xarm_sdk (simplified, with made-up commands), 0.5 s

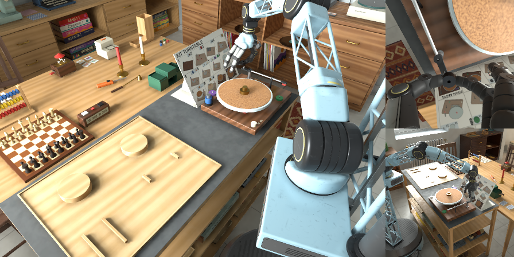R 416 -796 963, 4 5 -100, 66 75 7, 21, tips 0 -25 157, 30 96 176, 0 20 160, -30 95 176. Base. Camera 215 576 1709, 26 -70 -67, -94 -33 -1
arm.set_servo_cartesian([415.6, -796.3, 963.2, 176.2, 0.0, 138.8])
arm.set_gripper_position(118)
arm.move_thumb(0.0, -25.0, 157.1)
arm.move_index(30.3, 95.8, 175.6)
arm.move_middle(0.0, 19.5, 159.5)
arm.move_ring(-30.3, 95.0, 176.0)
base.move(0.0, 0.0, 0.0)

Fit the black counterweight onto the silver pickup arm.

arm.set_servo_cartesian([409.9, -805.8, 953.1, 176.4, 0.0, 138.7])
arm.set_gripper_position(38)
arm.move_thumb(0.0, -13.0, 150.9)
arm.move_index(30.3, 95.4, 175.7)
arm.move_middle(0.0, 0.0, 149.6)
arm.move_ring(-30.3, 94.8, 176.1)
